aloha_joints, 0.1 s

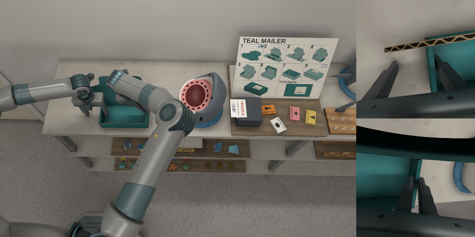R joints 109 31 -125 92 95 -82 55, 656 -298 58, 0 -33 -94, 2 -94 33, 11. L joints 94 4 -105 74 97 -77 70, 653 -61 15, 0 0 -100, 2 -100 0, 80. Torso joints 610. Base. Camera 70 -450 1230, 42 0 -91, 2 -100 0
[1.639, 0.069, -1.826, 1.299, 1.701, -1.341, 1.223, 0.63, 1.908, 0.543, -2.176, 1.608, 1.654, -1.426, 0.957, 0.09, 0.610, 0.000, 0.000, 0.000]

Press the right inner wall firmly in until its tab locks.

[1.639, 0.066, -1.828, 1.297, 1.700, -1.342, 1.224, 0.63, 1.903, 0.591, -2.146, 1.608, 1.681, -1.394, 0.913, 0.00, 0.610, 0.000, 0.000, 0.000]
